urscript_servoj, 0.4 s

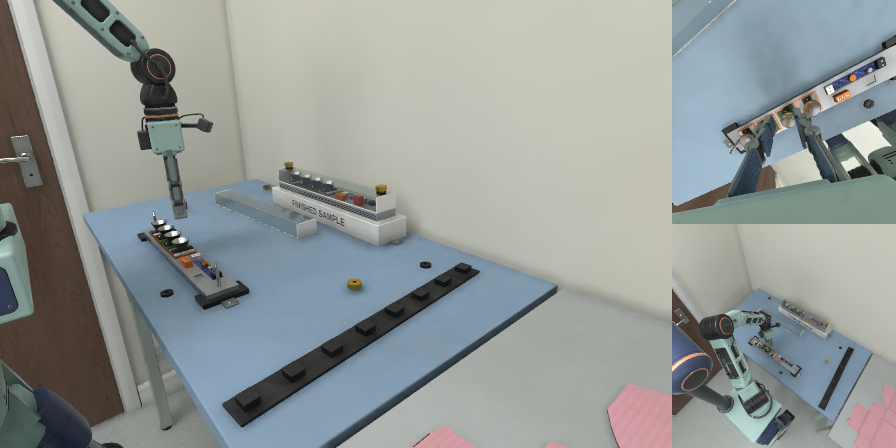R joints -72 32 -46 120 34 42 18, 372 230 105, 0 -1 -100, -23 -97 1, 34. Torso joints 409. Base. Camera 135 -650 355, 56 75 -34, 79 -61 -4
servoj([-1.2556, 0.5627, -0.7957, 2.0868, 0.5970, 0.7363, 0.3117])
rq_move(192)
set_torso([0.409])
set_base([0.000, 0.000, 0.0000])

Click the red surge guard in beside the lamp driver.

servoj([-1.3039, 0.7766, -0.7850, 1.7526, 0.6824, 0.9031, 0.6632])
